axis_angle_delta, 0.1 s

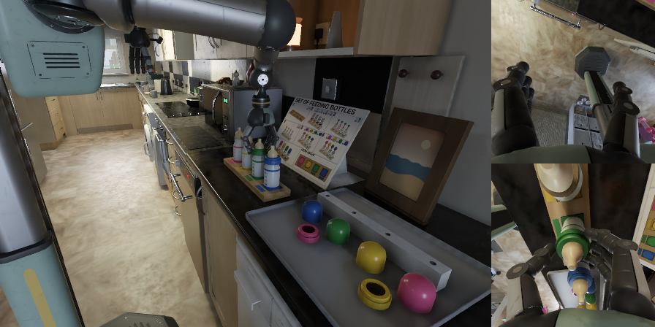R 564 -161 1047, -1 1 -100, 94 -33 -1, 53, tips 0 -36 144, 23 25 146, 0 34 146, -23 25 147. L 364 320 1299, 0 1 -100, 0 -100 -1, 126, tips 0 76 145, 23 -74 147, 0 -74 147, -23 -74 147. Base. Camera -18 -794 1331, 59 72 -37, 77 -63 0

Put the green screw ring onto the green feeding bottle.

right position: 0.1 0.1 0.0; rotation: -0.01 0.00 1.00 11.5; gripper: 6.3; thumb: 0.0 -0.6 0.0; index: 0.0 0.9 0.0; middle: 0.0 0.6 0.0; ring: 0.0 0.8 0.0
left position: 0.0 0.0 0.0
base: 0.0 0.0 0.0
